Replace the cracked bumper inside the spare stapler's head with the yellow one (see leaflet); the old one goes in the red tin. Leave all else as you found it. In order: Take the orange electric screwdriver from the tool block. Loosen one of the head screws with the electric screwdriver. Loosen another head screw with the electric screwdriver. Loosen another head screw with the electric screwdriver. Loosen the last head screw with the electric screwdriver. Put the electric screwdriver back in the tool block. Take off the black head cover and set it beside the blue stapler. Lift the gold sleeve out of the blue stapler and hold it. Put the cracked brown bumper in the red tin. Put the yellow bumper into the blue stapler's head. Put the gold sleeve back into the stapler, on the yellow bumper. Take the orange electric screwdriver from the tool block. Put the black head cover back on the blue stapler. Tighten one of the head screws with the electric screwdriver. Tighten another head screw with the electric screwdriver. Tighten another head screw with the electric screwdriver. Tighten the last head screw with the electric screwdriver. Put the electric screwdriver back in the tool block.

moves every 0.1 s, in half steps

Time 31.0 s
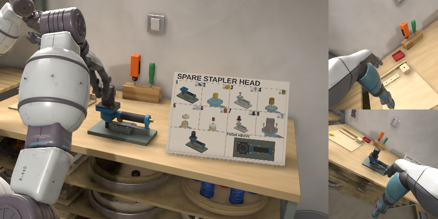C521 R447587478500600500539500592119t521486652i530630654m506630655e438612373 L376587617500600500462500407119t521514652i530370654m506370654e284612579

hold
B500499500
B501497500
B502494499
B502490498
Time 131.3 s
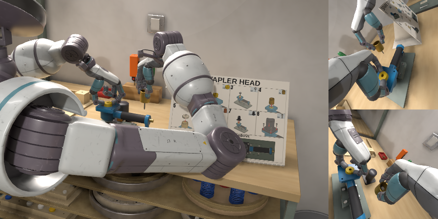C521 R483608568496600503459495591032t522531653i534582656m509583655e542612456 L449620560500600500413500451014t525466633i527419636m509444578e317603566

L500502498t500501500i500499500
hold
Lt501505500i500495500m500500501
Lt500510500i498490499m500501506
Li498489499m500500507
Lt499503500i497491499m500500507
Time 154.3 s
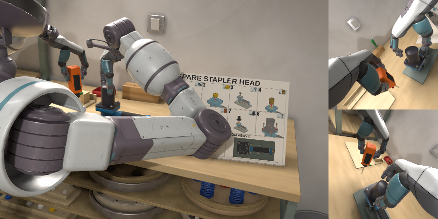C521 R448600558499600500472500596074t522511653i534606654m509606655e534604472 L412597576504600501430504429036t521469653i533415655m510413655e286591555

R511452492499508518500t500491500i500508500m500509500
R518464486499512529500m500505500 L502496498
R523478483500512533500e523526459 L506484489500496500500
R523484483500514533500e524530455 L512466477500490502500
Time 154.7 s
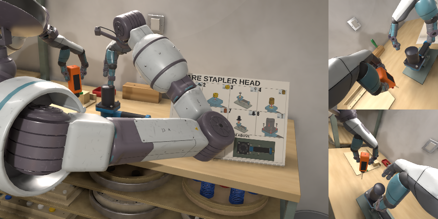C521 R451592556481598500479496598091t522502653i534613654m509614655e537606468 L413596575505600501431504428035t520470653i533415655m510413655e287591555

R521486482500514533500e518538456 L520446464500484502500
R521488482500514533500 L525434452498478502500
R521488484501514535500 L528426446498476502500t506456483
R521488484501512535500 L530422443499476504500
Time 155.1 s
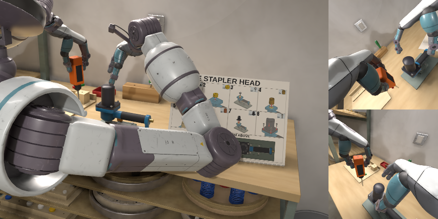C521 R454589553458591504491492599092t522502653i534614654m509614655e540614458 L417583566504600501442503419035t520470653i533415655m510413655e300585562

R521488482500512533500 L534422445499474504500e599436538
R521488482498514533500 L542426445499474504500e604422531
R519490482498514533500 L560440452499474504500e599400520
R519488482500512533500 L578454459499474504500e589378505
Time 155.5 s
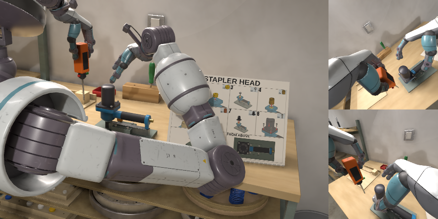C521 R458585549438578508503492600092t522502653i534614654m509614655e542623449 L427568554502600500458501409035t521470653i533415655m510413655e321568569

R519490482500512533500 L583468468501474504500e578372493
R519488482501514535500 L583474474500478502500e568382485
R517492482501514535500 L566484481500482500500e553408482
R517490484500514533500 L547488489500486500500e535432483
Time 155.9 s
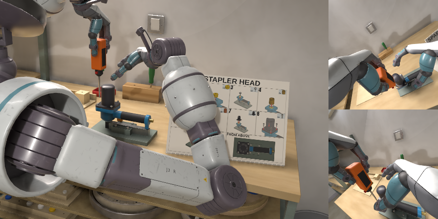C521 R461582546421560516515494599092t522502653i534614654m509614655e542632439 L444563548499600500474500403035t521470653i533415655m510413655e336544566

R515490485500512533500 L524494495e516462489
R513490483500512533500
R511492486499512529500 L498498500
R510494488501510524500
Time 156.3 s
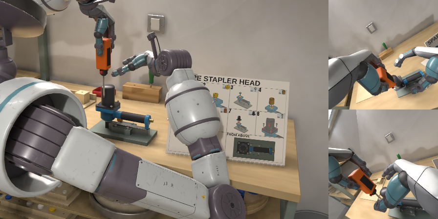C521 R464579543412542523524498597092t522502653i534614654m509614655e540641430 L447562548499600500477500403035t521470653i533415655m510413655e338539565

R507496493501506514500
Lt507456482
hold
hold
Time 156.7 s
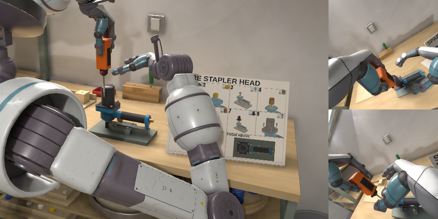C521 R465578542410535526528500596092t522502653i534614654m509614655e539643427 L447562548500600500477500403035t522469653i533415655m510413655e338539565

hold
hold
R484508499
R466518502500502502500
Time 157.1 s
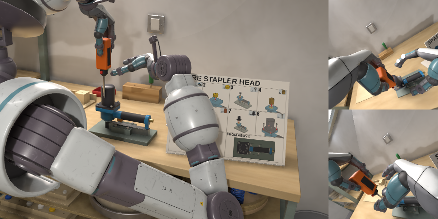C521 R463580542410534526528500596092t522502653i534614654m509614655e539643428 L447562548500600500477500403035t522469653i533415655m510413655e338539565

R446528506500504502500
R436532506500506500500
R440526497
R455516488
